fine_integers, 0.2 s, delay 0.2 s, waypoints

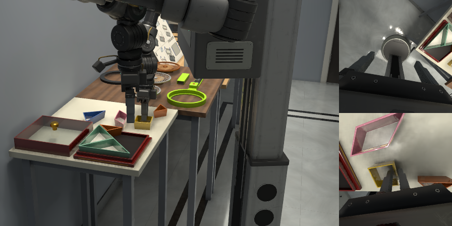R 218 -460 29, 2 10 -99, -23 -97 -11, 18. L 291 77 284, 0 0 -100, 0 -100 0, 110. Camera 327 1362 821, -10 -91 -39, -99 10 2
21831,-45995,2885,-30145,3476,-168,1762,29118,7735,28438,-31410,-10,4,11000

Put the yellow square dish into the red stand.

21724,-46005,2840,-30214,3677,-134,302,29129,7781,28431,-31409,-8,5,11000
